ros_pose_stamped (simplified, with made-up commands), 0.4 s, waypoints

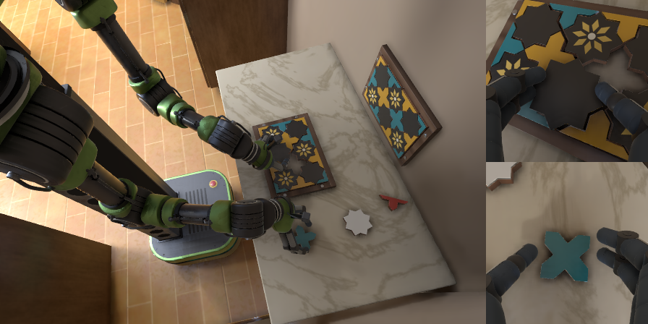R 487 -361 886, 46 -41 -79, -50 -85 15, 60, tips 0 -39 146, 12 38 146, -12 38 147. L 485 -88 892, 58 36 -73, 30 -93 -23, 55, tips 0 38 145, 12 -29 146, -12 -39 147. Camera 382 -495 1670, -2 46 -89, 98 -18 -12
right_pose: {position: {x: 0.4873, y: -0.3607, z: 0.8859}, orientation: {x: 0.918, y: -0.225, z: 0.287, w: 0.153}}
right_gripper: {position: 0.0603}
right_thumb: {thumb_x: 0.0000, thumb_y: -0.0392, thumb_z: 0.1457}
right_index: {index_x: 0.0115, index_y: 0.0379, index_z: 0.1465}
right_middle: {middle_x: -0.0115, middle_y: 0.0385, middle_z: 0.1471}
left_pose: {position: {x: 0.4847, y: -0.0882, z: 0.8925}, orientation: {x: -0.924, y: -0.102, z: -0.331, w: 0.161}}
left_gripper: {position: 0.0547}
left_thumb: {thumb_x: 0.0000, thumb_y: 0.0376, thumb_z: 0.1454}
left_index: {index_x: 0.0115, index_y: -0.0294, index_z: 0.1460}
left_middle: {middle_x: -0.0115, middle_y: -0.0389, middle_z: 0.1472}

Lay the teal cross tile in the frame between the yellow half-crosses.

right_pose: {position: {x: 0.4870, y: -0.3607, z: 0.8634}, orientation: {x: 0.918, y: -0.225, z: 0.287, w: 0.153}}
right_gripper: {position: 0.0435}
right_thumb: {thumb_x: 0.0000, thumb_y: -0.0280, thumb_z: 0.1442}
right_index: {index_x: 0.0115, index_y: 0.0282, index_z: 0.1457}
right_middle: {middle_x: -0.0115, middle_y: 0.0286, middle_z: 0.1459}
left_pose: {position: {x: 0.4837, y: -0.0888, z: 0.8795}, orientation: {x: -0.924, y: -0.104, z: -0.333, w: 0.156}}
left_gripper: {position: 0.0377}
left_thumb: {thumb_x: 0.0000, thumb_y: 0.0281, thumb_z: 0.1443}
left_index: {index_x: 0.0115, index_y: -0.0261, index_z: 0.1460}
left_middle: {middle_x: -0.0115, middle_y: -0.0258, middle_z: 0.1451}
